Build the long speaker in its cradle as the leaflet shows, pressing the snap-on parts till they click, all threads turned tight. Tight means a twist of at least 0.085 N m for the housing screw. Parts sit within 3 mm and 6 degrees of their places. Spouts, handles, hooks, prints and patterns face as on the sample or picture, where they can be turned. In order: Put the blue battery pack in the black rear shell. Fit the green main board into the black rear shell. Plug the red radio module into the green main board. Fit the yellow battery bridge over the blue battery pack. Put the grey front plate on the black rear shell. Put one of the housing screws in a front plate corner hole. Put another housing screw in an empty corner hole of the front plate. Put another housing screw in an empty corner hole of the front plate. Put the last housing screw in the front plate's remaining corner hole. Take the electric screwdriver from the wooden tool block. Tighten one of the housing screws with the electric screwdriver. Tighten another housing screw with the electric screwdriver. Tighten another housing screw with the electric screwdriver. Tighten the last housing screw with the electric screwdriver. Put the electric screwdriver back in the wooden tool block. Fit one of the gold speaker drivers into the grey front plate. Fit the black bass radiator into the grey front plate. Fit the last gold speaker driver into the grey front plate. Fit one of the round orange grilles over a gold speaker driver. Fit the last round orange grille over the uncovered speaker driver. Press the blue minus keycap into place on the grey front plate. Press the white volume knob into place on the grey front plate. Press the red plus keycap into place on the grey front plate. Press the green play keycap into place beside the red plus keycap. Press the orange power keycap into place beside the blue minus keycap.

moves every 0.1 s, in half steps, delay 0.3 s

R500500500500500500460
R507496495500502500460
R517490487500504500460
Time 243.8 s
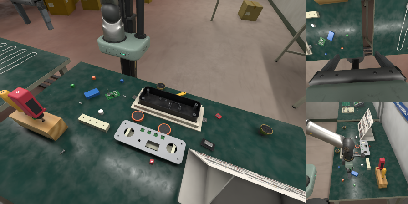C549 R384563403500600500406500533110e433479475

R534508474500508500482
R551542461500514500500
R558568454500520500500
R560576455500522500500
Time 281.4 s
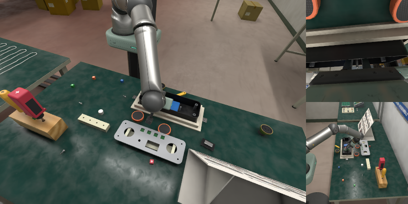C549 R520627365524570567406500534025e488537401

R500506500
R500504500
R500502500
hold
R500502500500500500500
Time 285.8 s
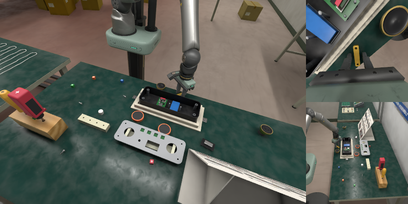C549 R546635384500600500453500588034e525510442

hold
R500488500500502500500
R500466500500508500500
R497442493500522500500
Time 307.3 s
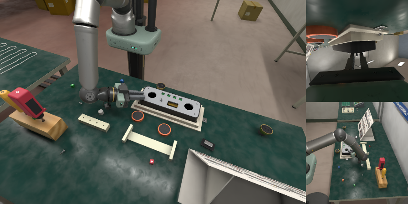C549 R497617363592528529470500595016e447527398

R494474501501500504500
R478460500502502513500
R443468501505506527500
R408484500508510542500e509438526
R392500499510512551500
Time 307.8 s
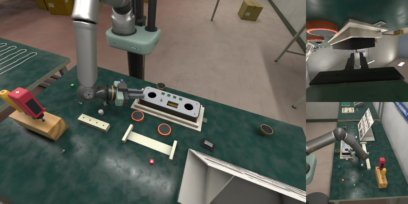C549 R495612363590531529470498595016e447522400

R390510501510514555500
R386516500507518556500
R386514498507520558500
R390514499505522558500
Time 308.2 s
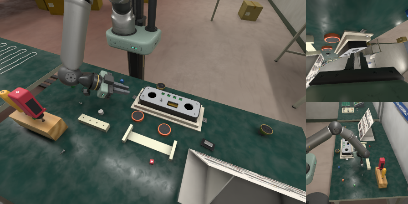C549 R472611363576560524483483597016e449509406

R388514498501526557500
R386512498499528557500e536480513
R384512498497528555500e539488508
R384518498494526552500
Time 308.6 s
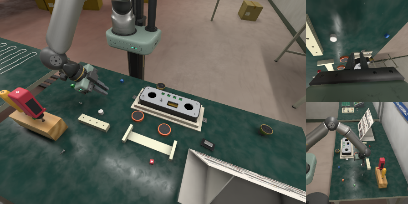C549 R448614362548587515509479597016e454502410

R390526499493524547500
R413544497492522541500
R441552499492518531500
R472542498
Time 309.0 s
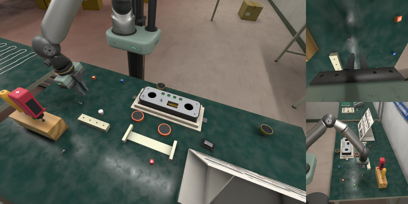C549 R423618361514599504535491593016e460501411

R492524498499502506500
R500512500
hold
hold
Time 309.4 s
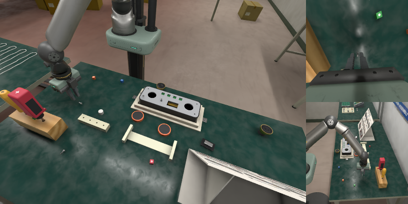C549 R415626361500600500543500590016e462506408

R500500500
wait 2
R511510496506506511506
R522522490510510520500
R529528487510510520500
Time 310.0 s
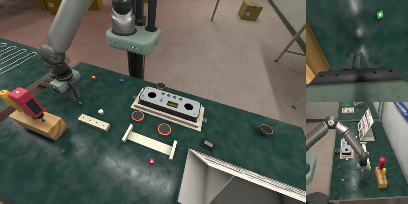C549 R415627361499600501543500590016e462506407

R520530492509508516500
R511526496506504509500
R504520499
hold
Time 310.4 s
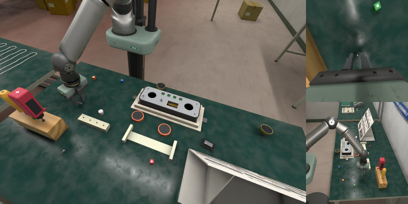C549 R419632359487599508549500587022e475515404

hold
R500502500500500500478
hold
hold
hold
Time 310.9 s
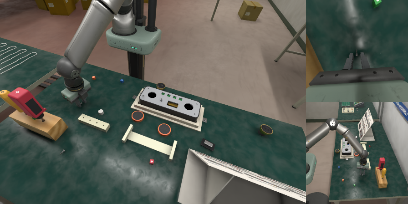C549 R420634359485598509549500587022e476518403

R500498500
R502478500497496495500
R508454500494490489500
R534434503488480477500
R562428506485468464500e453406552
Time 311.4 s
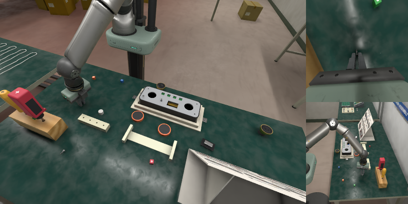C549 R420634359485599509549499587008e475516404

R583442512484464456500e446420548
R599466513487462453500
R603480516489462451500
R602486518494462450500
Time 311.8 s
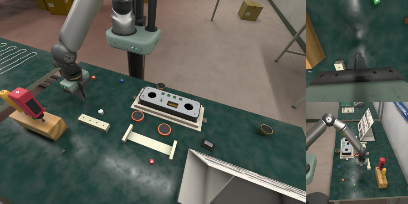C549 R430620360505600498532500595008e466498414

R600490520498460449500
R598490521500460449500
R597488523504462450500
R597486525508462451500
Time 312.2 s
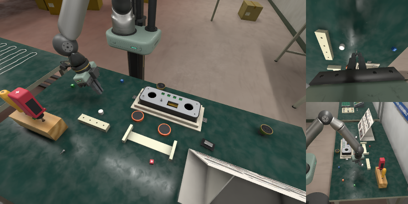C549 R452616364541591499503500600008e455494416

R599486526512462451500
R597486527516462452500e500560459
R600486530519460453500
R602488530521462457500
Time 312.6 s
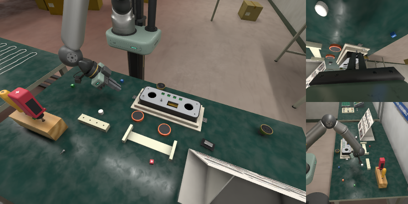C549 R473612369569570518474500597008e450501411

R591496526519468465500
R573506523518476473500
R542514512511488484500
R515516505503496495500
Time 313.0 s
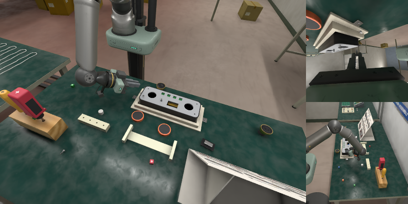C549 R495610376578541548447500585008e454516402

R502512500
hold
hold
hold
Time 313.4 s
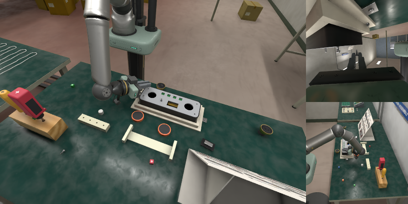C549 R502612379576530557440500580008e455523399

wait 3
R498502500504500501500
R496504497509500504500
R496508497509500506500
R498508500505500505500
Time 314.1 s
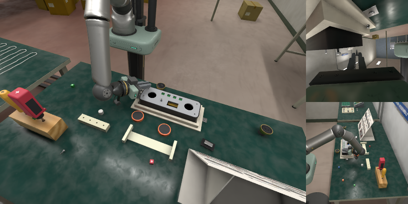C549 R502613378576529557440499580008e455523399

R500506500
R502506502
R502506502
R502506500
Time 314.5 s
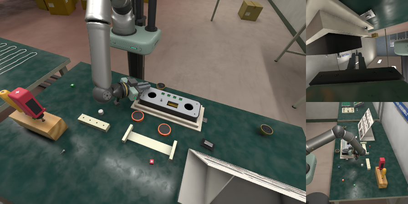C549 R502614378575529559440493580008e456525398

R500508500
R500512500
R500500500
hold
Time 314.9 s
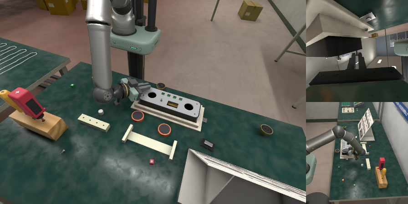C549 R502615378575529559440493580008e456526398

hold
hold
hold
hold
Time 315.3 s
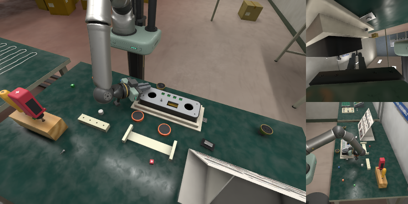C549 R502615378575529559440493580008e456526398

hold
R500498500
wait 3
R500506500
R500510500
R500514500
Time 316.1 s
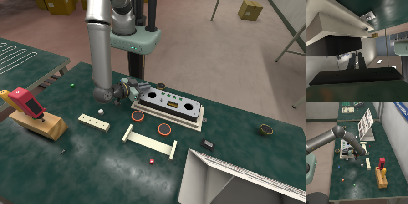C549 R502615378575529559440493580008e456525398

R500500500500500500500
hold
hold
hold
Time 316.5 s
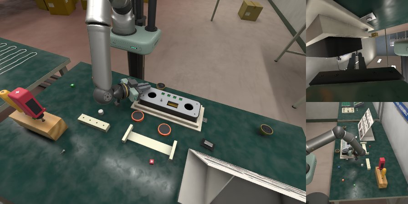C549 R502615378576528559440493580008e456526398

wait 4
R500498500
hold
hold
R502504500
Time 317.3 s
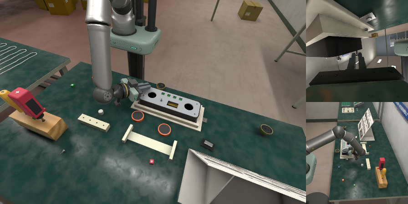C549 R502615378576529559440493580008e456526398

R502508500
R500510500
R500516500
R500500500
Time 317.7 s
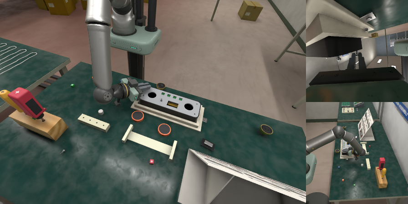C549 R502615378576528559440493580008e456526398

hold
hold
hold
hold
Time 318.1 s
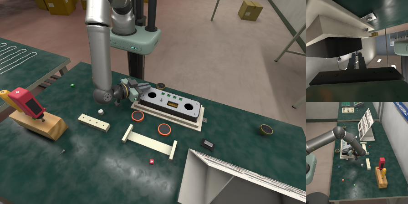C549 R502615378576528559440493580008e456526398

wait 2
R500498500
hold
R498498502
R498502502
R500508500
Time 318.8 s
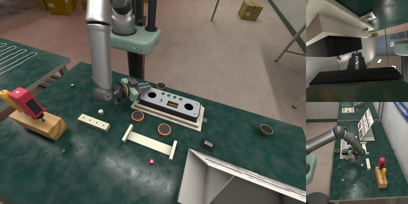C549 R502615378576529559440493580008e456526398

R500512500
R500514500
R500500500
hold
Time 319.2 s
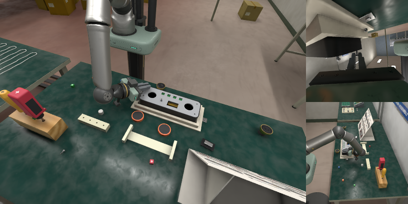C549 R502615379576528559440494580008e455527398

hold
hold
hold
hold
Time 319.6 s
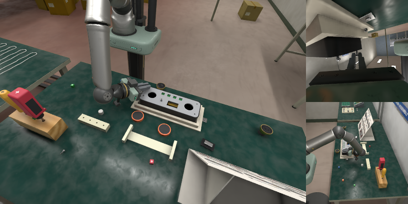C549 R502615379576529559440493580008e455526398

R502498500
R502494500
R502492500
R502492500
R502492500
R502492500
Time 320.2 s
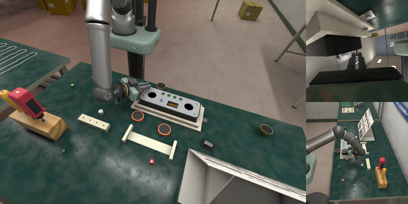C549 R502614379576529559440493580008e455525398

hold
hold
hold
hold
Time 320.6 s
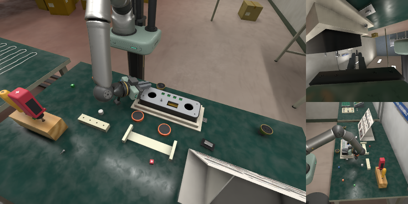C549 R503613379576529559440493580008e456524399

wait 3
R498502498492500498500
R496506497483500495500
R495508497481500494500
R498510498
R502508500496500499500
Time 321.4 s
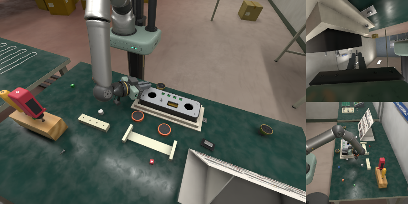C549 R502614378576531557440501580008e455523399

R502506502
R500504502
R500506500
R500510500
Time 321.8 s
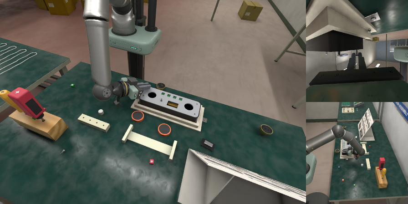C549 R502615378577533555440505580008e454523399

R500512500
R500508500
R500504500
hold
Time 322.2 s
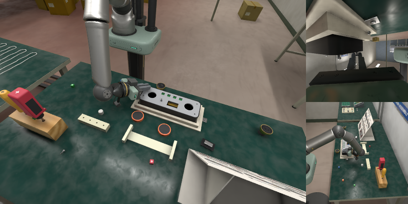C549 R502617378577532555440505580008e454524399

hold
R500500500
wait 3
R500500500500500500510
R500500500500500500508
hold
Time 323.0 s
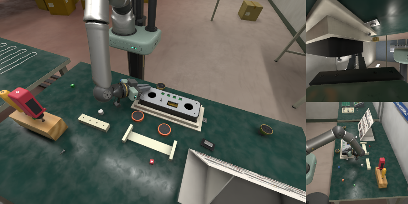C549 R502617378577532555440505580008e454525399

hold
R500494498
R496476497498500502500
R486460487493500505500
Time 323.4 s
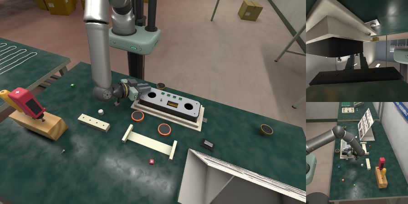C549 R502617378577532555440505580016e454525399

R461462462485500513500
R439474439480498520500
R427490426475498524500
R423502424471498525500
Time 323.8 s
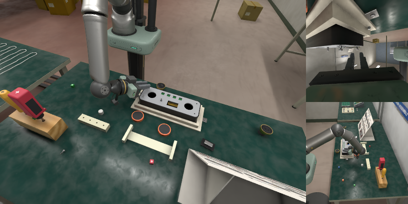C549 R498611374575539553440506580016e453518401

R422508421470496527500
R420508421468496528500
R420510421468496530500
R418508419467496532500
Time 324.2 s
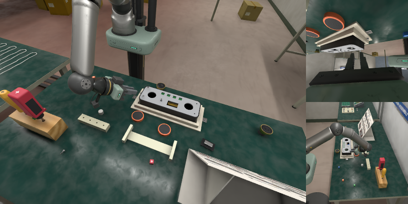C549 R479610355562566543436512576016e452517402

R420508419467494532500
R420508419467494534500e512512492
R418506419467494534500
R418506419469492535500
